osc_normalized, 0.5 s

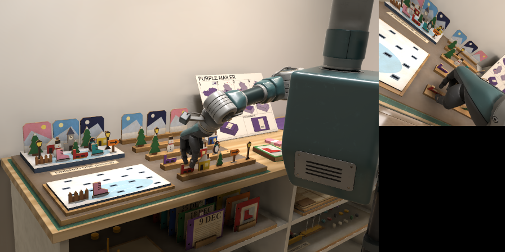R 471 -156 873, 1 0 -100, 92 -39 1, 7, tips 15 31 125, 16 63 126, 7 43 74, -10 40 66, -21 39 59. Base. Camera -88 752 1280, 51 -82 -27, -84 -54 6

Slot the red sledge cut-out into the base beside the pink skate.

[0.009, 0.003, -0.050, 0.006, 0.015, 0.015, 0.87, 0.000, 0.009, 0.000, 0.000, -0.015, 0.000, 0.000, 0.000, 0.000, 0.000, 0.000, 0.000, 0.000, 0.000, 0.000, 0.000, 0.000, 0.000]
